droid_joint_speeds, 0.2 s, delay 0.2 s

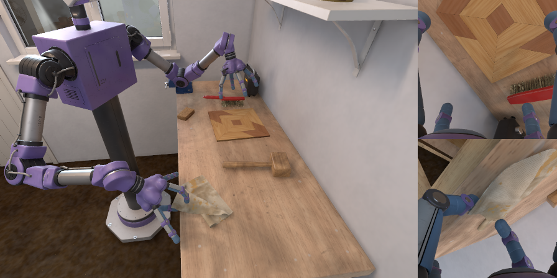R joints -1 39 109 73 -70 1, 623 -342 28, 63 34 -70, 62 34 71, 41, tips 0 -30 179, 146 0 158, 0 31 179, -146 0 157. L joints 33 28 103 97 -148 106, 646 379 189, 36 -10 -93, -78 -59 -23, 195, tips 0 110 179, 110 0 179, 0 -110 179, -110 0 179. Camera 906 -767 754, -28 73 -63, 93 37 1

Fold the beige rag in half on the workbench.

[0.00, 0.01, 0.01, 0.01, -0.01, 0.02, 0.86, 0.000, 0.016, 0.000, 0.000, 0.000, 0.000, 0.000, -0.015, 0.000, 0.000, 0.000, 0.000, 0.00, 0.00, 0.00, 0.00, 0.00, 0.00, 0.00, 0.000, 0.000, 0.000, 0.000, 0.000, 0.000, 0.000, 0.000, 0.000, 0.000, 0.000, 0.000]
